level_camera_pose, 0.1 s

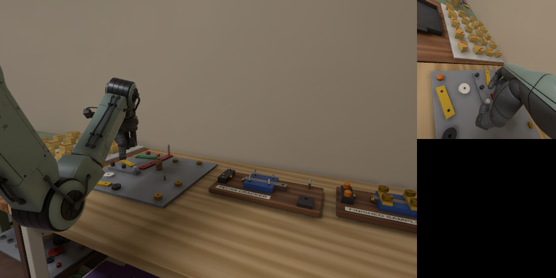R -296 274 831, 1 100 0, -29 0 96, 28, tips 22 23 128, 22 89 131, 8 52 89, -13 48 79. Base. Camera 362, 0 24 97, 100 0 0
R426568458501600500471500596028t500500500i500500500m500500500r500500500 B500500500

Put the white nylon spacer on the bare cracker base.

R415572459501600500452500588029i499500500r500500501
